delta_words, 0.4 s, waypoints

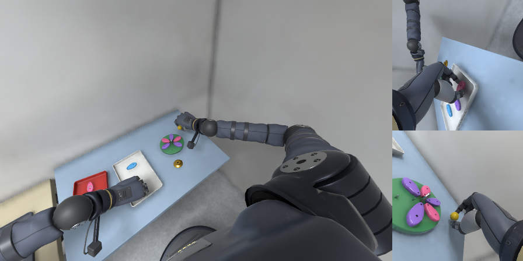R -83 551 506, -26 86 44, -78 -46 43, 9, tips 16 30 124, 15 64 125, 6 45 63, -10 43 56, -22 42 51. L -220 564 182, -15 88 44, -95 0 -33, 8, tips 15 -30 125, 15 -63 126, 7 -44 69, -10 -40 62, -21 -39 56. Base. Camera 586, 0 75 66, 100 0 0

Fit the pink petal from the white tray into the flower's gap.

R right 0 close 9t501514496i503486496m500500500r500500500l500500500 L right 2 up 33 away 3 tipaway 0 close 8t501494499i501506499m500500497r500499498l500499498 B500500500
